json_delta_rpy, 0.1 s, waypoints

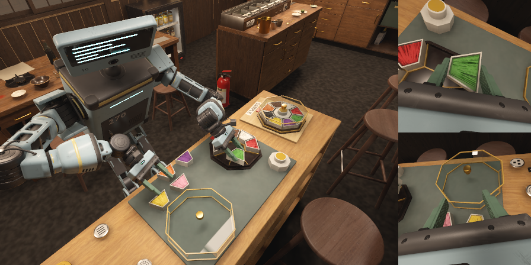R 552 -136 165, 79 22 -58, 27 -96 -1, 68. L 630 211 95, 71 17 -69, 24 -97 1, 58. Base. Camera 990 -374 855, -52 51 -68, 72 69 -4

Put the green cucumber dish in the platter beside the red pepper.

{"right": {"position": {"x": 0.5, "y": 0.7, "z": 0.2}, "rotation": {"roll": 0.0, "pitch": 0.0, "yaw": -0.7}}, "left": {"position": {"x": 2.0, "y": 8.8, "z": -0.4}, "rotation": {"roll": 0.0, "pitch": 0.0, "yaw": 8.3}, "grip": 0.43}, "base": {"forward": 0.0, "left": 0.1, "turn_left": 0.0}}
